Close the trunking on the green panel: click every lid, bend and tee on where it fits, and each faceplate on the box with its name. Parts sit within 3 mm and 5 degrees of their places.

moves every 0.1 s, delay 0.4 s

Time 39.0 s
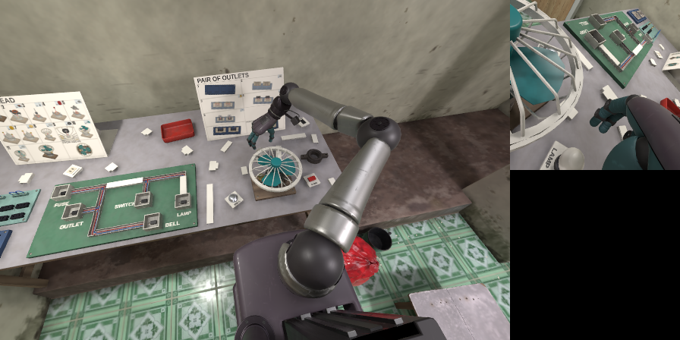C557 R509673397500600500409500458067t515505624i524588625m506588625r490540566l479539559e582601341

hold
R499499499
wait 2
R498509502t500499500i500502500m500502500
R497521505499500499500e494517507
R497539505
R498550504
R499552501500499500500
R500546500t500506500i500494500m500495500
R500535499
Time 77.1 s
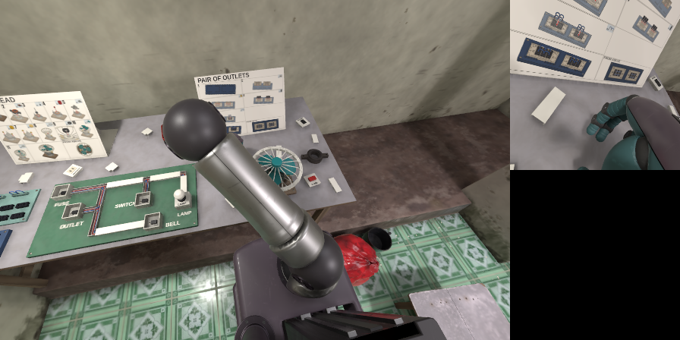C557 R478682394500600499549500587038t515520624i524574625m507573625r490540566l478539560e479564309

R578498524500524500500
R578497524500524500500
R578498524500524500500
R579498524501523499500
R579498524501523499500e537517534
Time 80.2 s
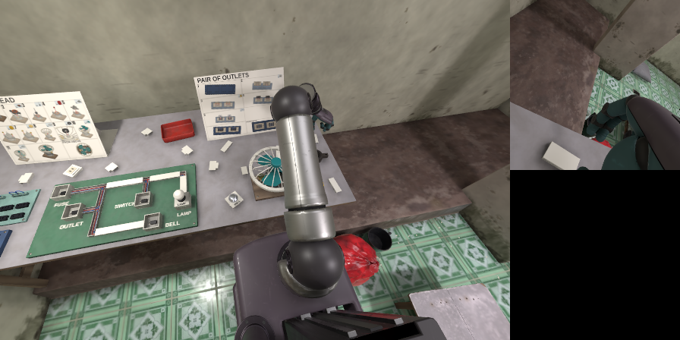C557 R580680427500600499600500504038t515520624i524574625m507573625r490540566l478539560e524586350

R499535500t500504500i500496500m499495500
R499526499
R500518499t500504500m500495500
Rt500504500i500496500m500495500
Rm500495500
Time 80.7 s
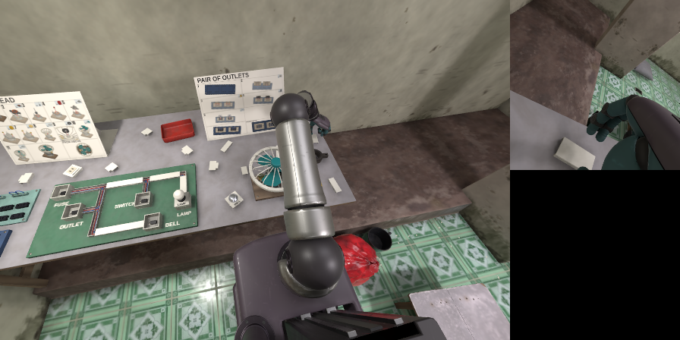C557 R579691429500600500600500503038t515520624i524574625m507573625r490540566l478539560e525595353

R500502499t500504500i500496500m500495500
Rt500504500i500496500m500495500
Rt499500500m501500500
Rt500499500i500496501m500501500
Ri500496500
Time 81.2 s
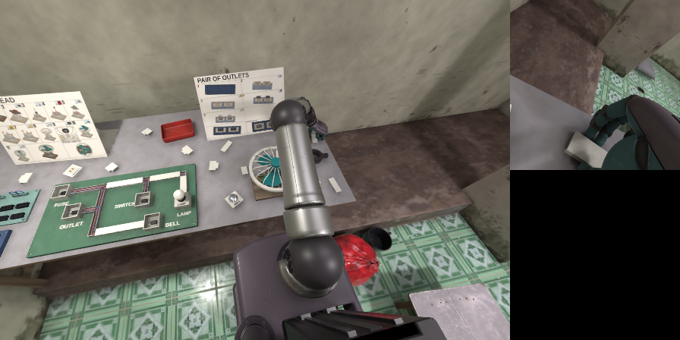C557 R579698429500600500600500503027t515524624i524568625m506566625r490540566l478539560e525599355

Rt501506499i499499499m500497499r500500499l501500499
Rt502516496i499497498m500493497r500500497l501500498
R499502498500500500500t502524493i498493497m499489496l501500497
Rt503523493i499492497r500500497
Rt502522494i499491498r500500497l500500497
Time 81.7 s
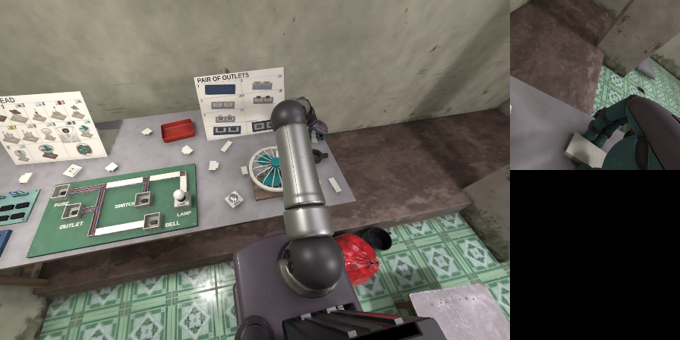C557 R580698429500600500600500503025t515524625i524563626m506565625r490540566l478539560e525600355

R501496498t502518495i499493498m500491497r500500497
R500486498t502517496m500492497r500500497l500500498
R490475494500496499500t501515496i499494498m500493497r500500497l500501498
R473466489500489499500t501514496l500501498
R455465482500482498500t501513497r500501497l500501498
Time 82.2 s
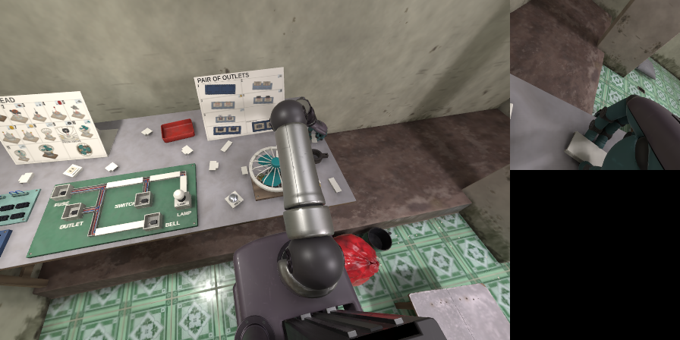C557 R579698429500600501600500503021t515527624i524563625m506563625r490540562l479539556e525600355

R442469477500476498500i500495499l500501498
R434475474500472498500t500512497m500494498e458450465
R431479472500470499500r499501499l500501499
R431482472500468499500l500501499
R432483472501468499500r499501499
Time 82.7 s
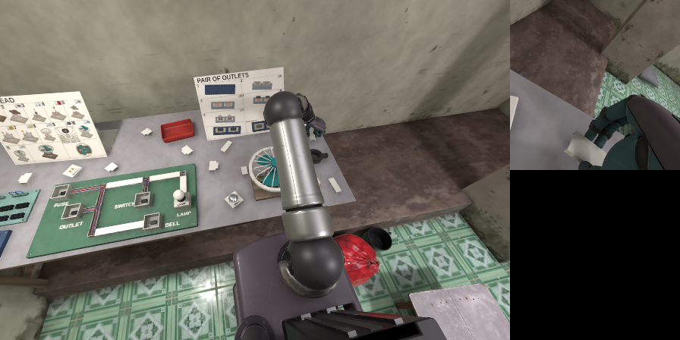C557 R572690426501600501599499512022t515527624i523564625m506563625r491540558l479541553e518589350

R432485472501467499500r500502499
R433486472501467499500
R434488473501466499500
R434490473501466499500
R435492473502466499500
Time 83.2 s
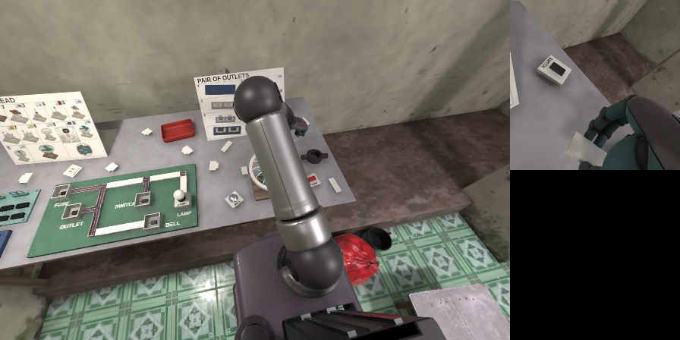C557 R545681416503600502585497552022t515526624i524564625m507563625r490542556l478542551e502571335

R435493473502465499500
R435495473502465500500
R436497474502465500500
R436499474502465500500
R436499474502465500500e478503471
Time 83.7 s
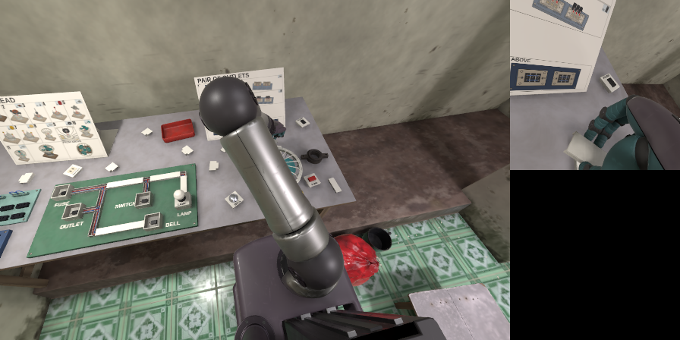C557 R518676405503600505552494585022t515526624i524564625m507563625r490543556l478542551e490562319

R437499473502465501500
R437500473502465501500
R437500474502465501500t501511497
R437500474502464501500
R437499474502464501500e494502491
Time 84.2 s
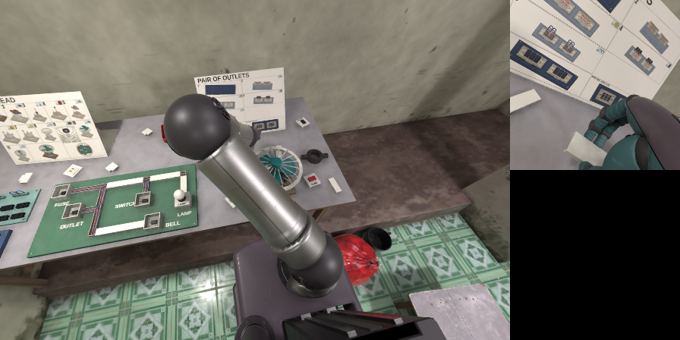C557 R491675395501600509505491599022t515526624i524564625m507563625r490543556l478542551e480561305

R436499474502465502500e494503494
R436500474501465502500e494504497
R436500474501465502500
R436500474501465502500
R435501474501466502500
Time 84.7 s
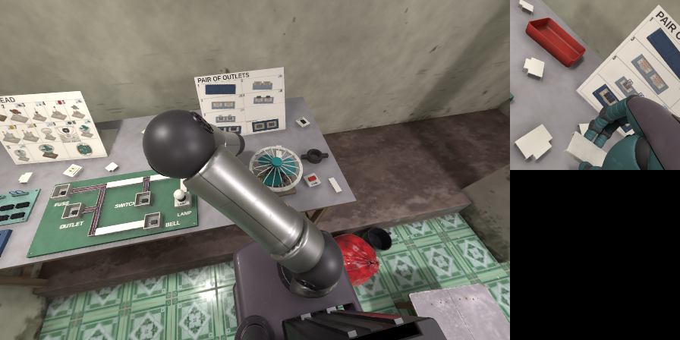C557 R465675385495599511457488589022t515526624i524564625m507563625r490543556l478542551e476561298

R434502474501466503500e490514505
R434502474501467503500
R433502473501467503500
R432503473500468502500
R432504473500468502500e482528507
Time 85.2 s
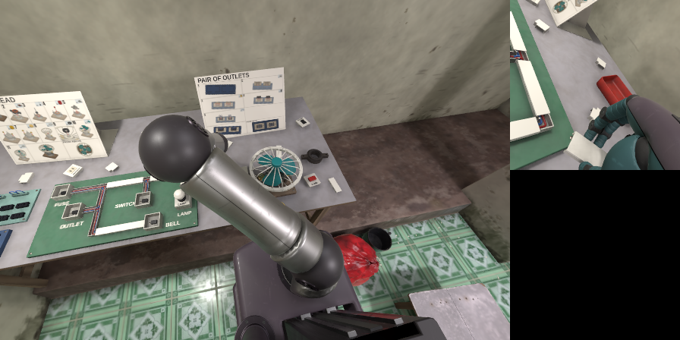C557 R438676375488599508420486558022t515526624i524564625m507563625r490543556l478542551e474563298

R431505473500469503500
R433509473500471503500
R436516474500473503500
R450523479500479502500
R469528487
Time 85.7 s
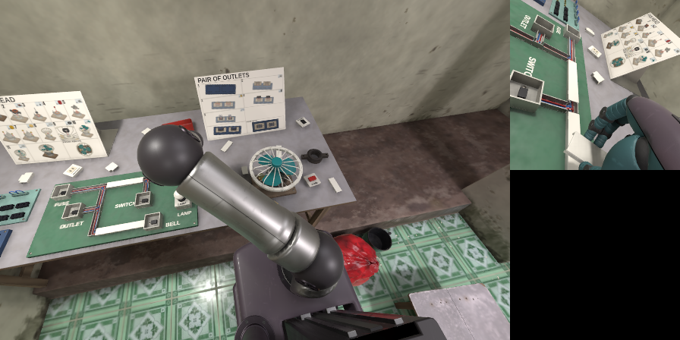C557 R410677364483598502403483516022t515526624i524564625m507563625r490543556l478542551e468571301

R486524493
R496515498t502511498m499493497
hold
hold
hold
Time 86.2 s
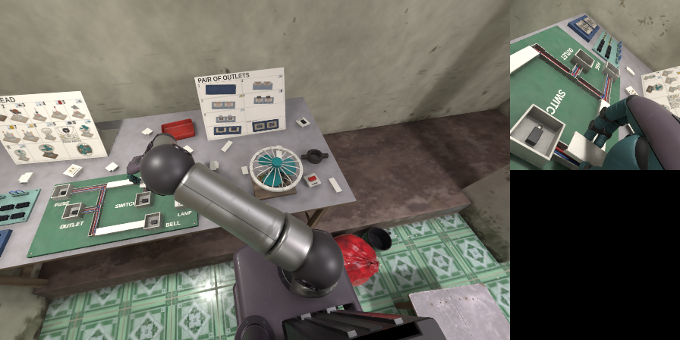C557 R386684354481598496404481482022t515526624i524564625m507563625r490543556l478542551e461588305

hold
hold
hold
R502499499
hold
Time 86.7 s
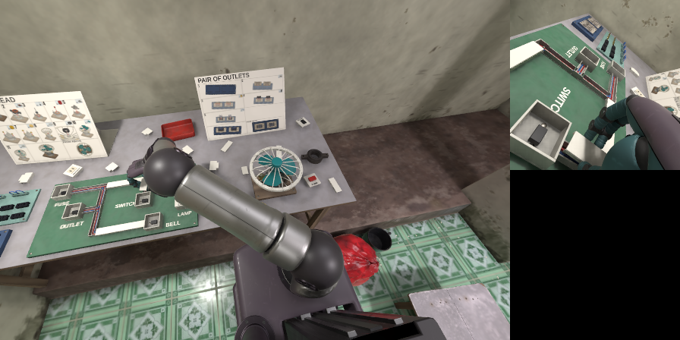C557 R385688354480598496404480481022t516526624i524564625m506563625r490543556l478542551e460591306

hold
Rt500512498m500494498
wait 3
R503502498501499500500t500514496i499494498m500493497
R504506497501498500500t501520494i498491497m500490496
R504508497t501521493
R503507498t501522493i498489497m499488495
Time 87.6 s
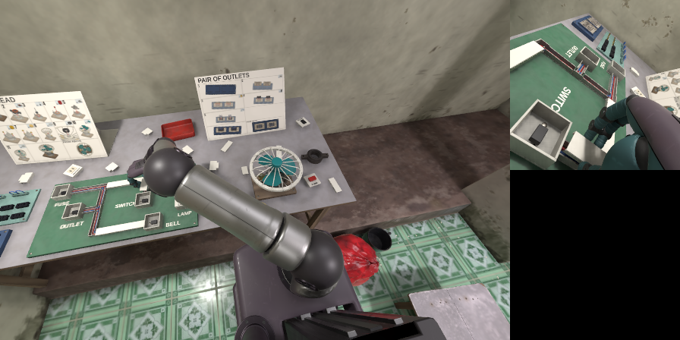C557 R385688354480598496404480481022t515526625i524564625m506563625r490543556l478542551e460591306

R502504499i499489497
R500502499
R498500498501500499500
R496500498501500498500
R496500497502500492500
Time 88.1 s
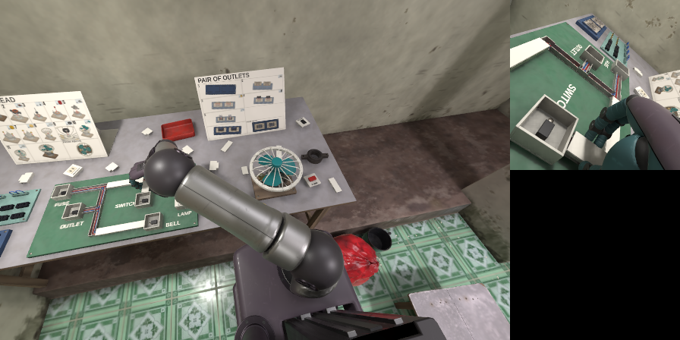C557 R386691353481598496404480479021t514527624i523563625m506563625r490543556l478542551e460592306

R496501497503500487500
R497502497503500485500
R498503497503500486500
R500503498502500490500
R501502499
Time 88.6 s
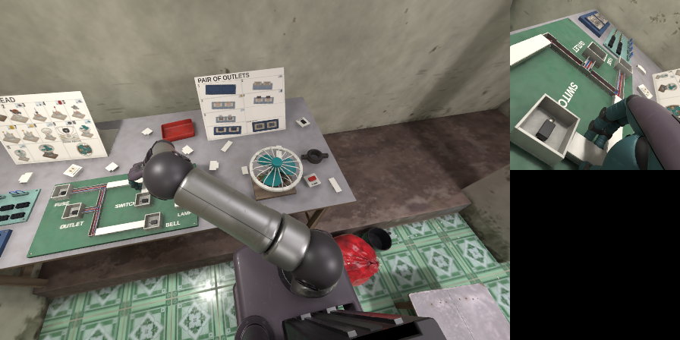C557 R385692353485599497403485479021t514527624i524563625m506563625r490543556l478542551e459593305

hold
hold
hold
R502501499t503528491i498487496m500485494
R502503499t506543479i497479491m499478488r500500501l501499501
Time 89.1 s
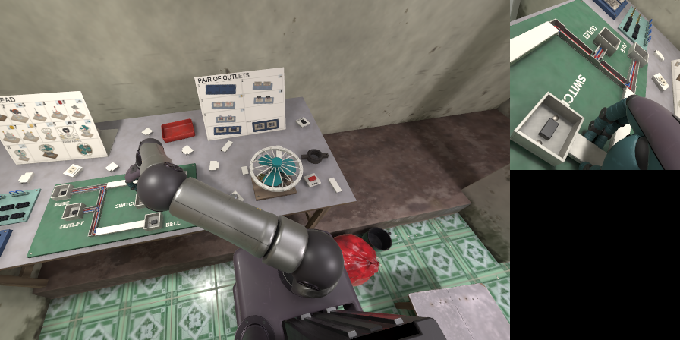C557 R385693353501600500402501478021t514527624i524563625m506562625r490543556l478542551e456597301

R502507499t508552469i496473487m498473484
R502511499t508553469
R502515499t508553468m497472484r500500499l500500499
R502518500i497473487
R502518500t509553467i498473488m498473485
R502516500
R502510500
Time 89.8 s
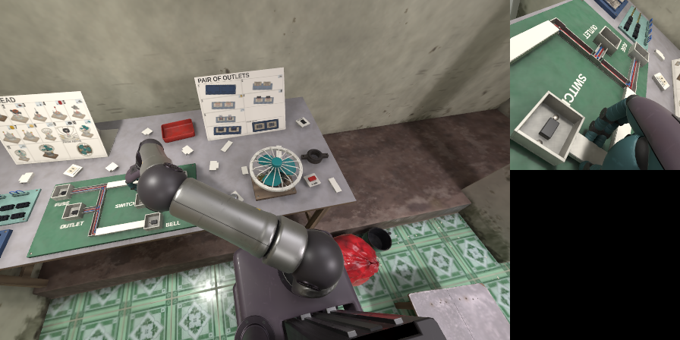C557 R384694353500600500402500478019t514527624i522562625m507562624r490543557l479541552e455597301

R502504500
R502499500
R503496500
R502495500
hold
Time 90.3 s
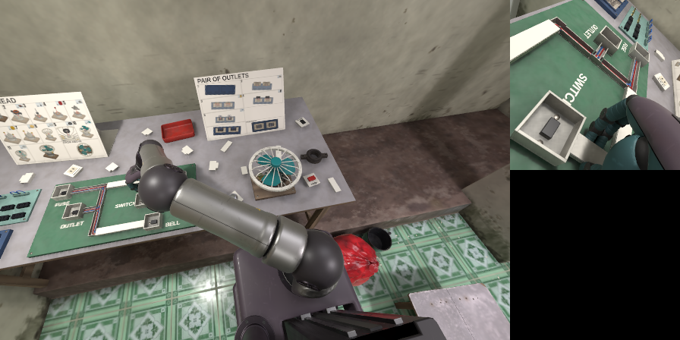C557 R383694353500600501402500478019t514527624i523561624m506561624r490543556l478541551e455599302

hold
hold
R502498500t504530489i499485495m500485494
R501499500t500499500i500499500m500499500
Rt500498500i500502500m500502500
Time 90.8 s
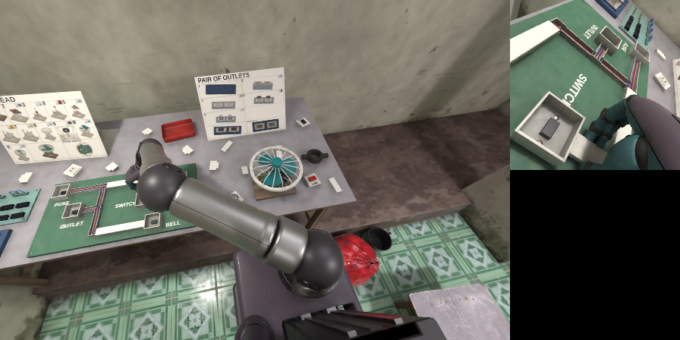C557 R385693353501600500402501478019t514527624i523562625m506562625r490543556l478541551e456597301

Rt500496500i499504500m499504500
R502499499t500491499i499510499m500510499r500499502l500499501
R502497499t501492500i500512500m500512500r500497503l501498505
R501490498t501496500i501506500m501507500r500498506l500499504
R504482500t501497500i501506500m500506500r500499504l500499503
R517474506500498500500t500497500i501504500m500504500l500499504
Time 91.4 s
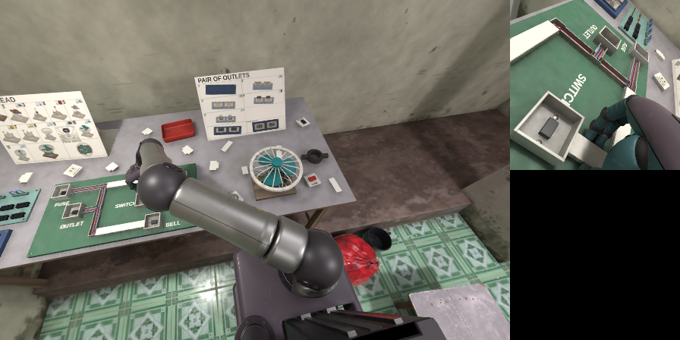C557 R385693353501600500402501478027t514524624i523566625m506566625r490543556l478541551e456597301

R533471514500497500500t500497500r500501504l501499504
R551475523500494500500l501500504
R563482529500493500500
R570489533500491500500r500500502
R572493533500491500500
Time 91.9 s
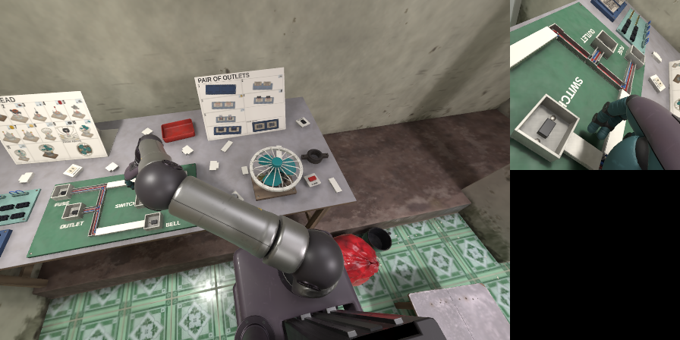C557 R387688354501600500403501477047t515516624i524578625m506578625r490540561l478539557e457594300

R574495533499490500500r500499501
R574495533499490500500
R574496534499490500500
R573496533500490500500
R570496532500491500500
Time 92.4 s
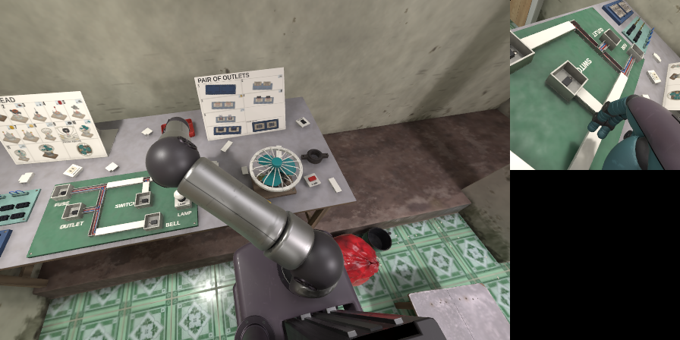C557 R412682366500600501406501467049t515515624i524579625m506579625r490541566l479539560e464584307

R565496529500492500500
R553497523500494500500
R539498517500496500500
R522499509
R511499504
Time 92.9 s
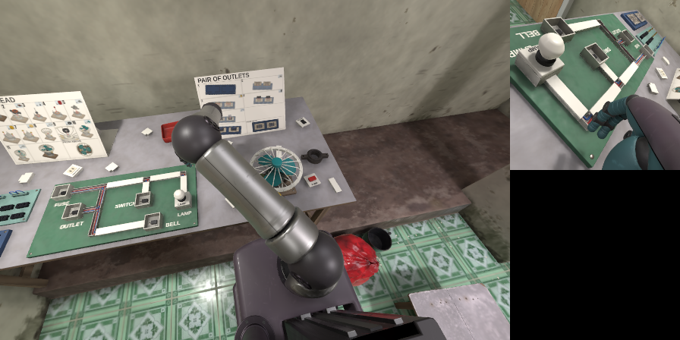C557 R441681380500600501411500455049t515514624i524579625m506579625r490540566l479539560e473582320

hold
hold
hold
hold
R500507501
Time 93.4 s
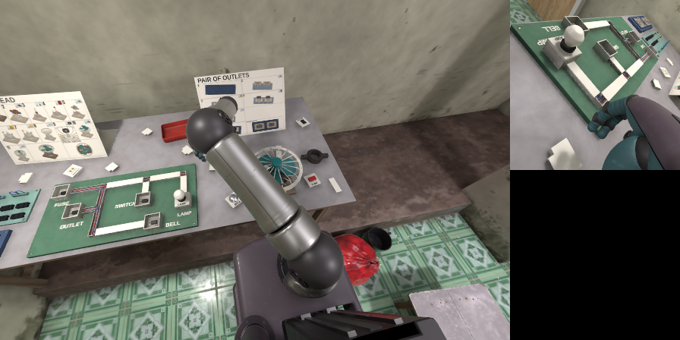C557 R453680386500600500413500451049t515514624i524579625m506579625r490540566l479539560e479583327

R500516502
R499529503
R499537503
R500539502500500500500
R501534501t500505500i500495500m500495500
R501526500
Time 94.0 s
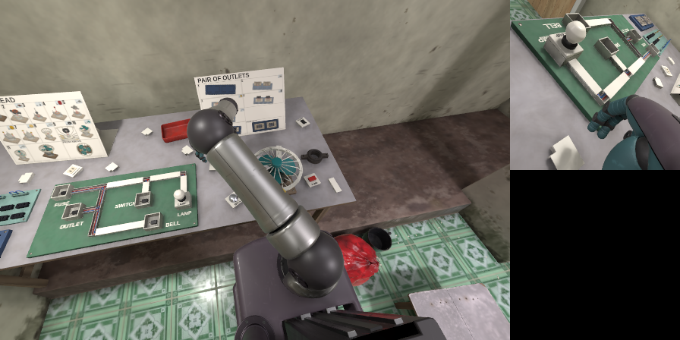C557 R453683386500600500413500451049t515514624i524579625m506579625r490540566l479539560e479585328

R501518500t500505500i500495500m500495500
Rt500504500i500501500m500495500
Rt500504500i500501500m500495500
R501501499i500502500m500495500
Rt500504500m500495500
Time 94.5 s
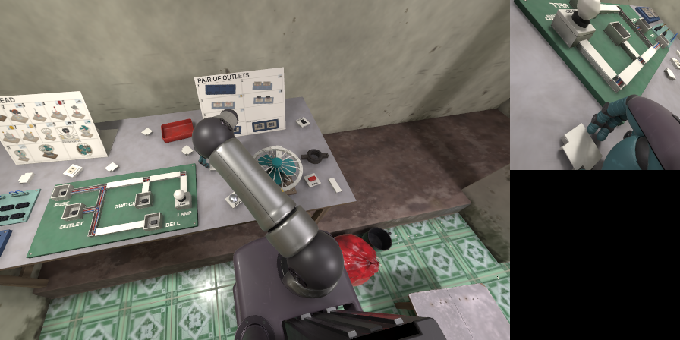C557 R453697387500600500413500451041t515518624i524575625m506574625r490540566l479539560e478594332

Rt500504500m500495500
Rt500505500m500495500
Rt500505500m500495500
Rt500505499i500498500m500499499
Rt501512497i499495499m500496498r500500498l500500498
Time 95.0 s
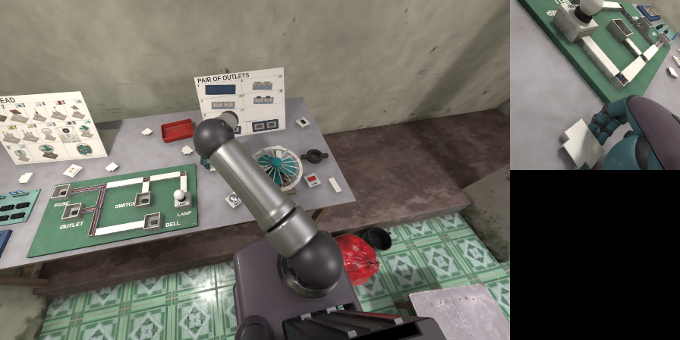C557 R453699387500600500413500451035t515521624i524575625m506567625r490540566l479539560e478596333

Rt501518496i499492499m500494497r500500497
Rm500492497l501500497
Rt501517496i499493499m500491497r500500497
R500496499499501500500t501515496r500500497l501501497
R499489499499502500500t501514497m500492497
R490480501500507499500t501513497i500494499r500500497l500500498
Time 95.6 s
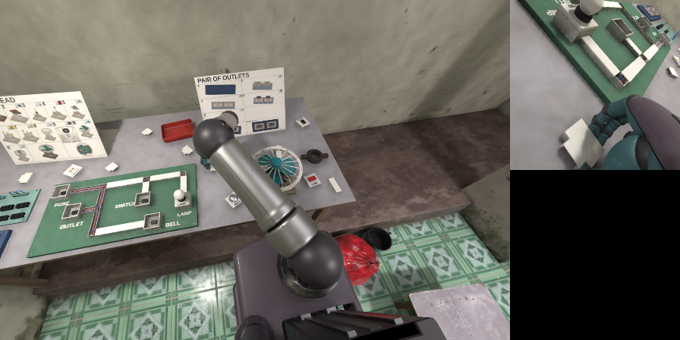C557 R453699387500600500413500451030t515524624i523573625m506566625r490540564l479539558e478596333

R478473503500514499500i500495499l500500498
R464475505500522498500t501512497r499500497l500500498
R455483507500529497500l500501498
R448491507500533496500m499493498r500501498l500501498
R444496507500535496500
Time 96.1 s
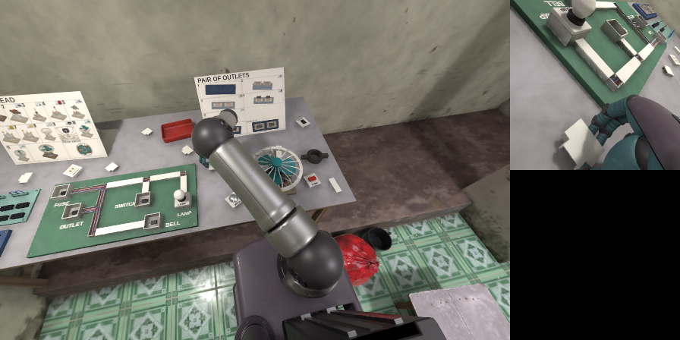C557 R451695387501600500411501454030t515524624i524573625m506566625r491540560l479540554e478594332

R442499506499535496500
R440500504499534497500t501512498r499501499l500501499
R441499501499532497500
R446497498499530498500
R456496495499525498500i500496500r500502499
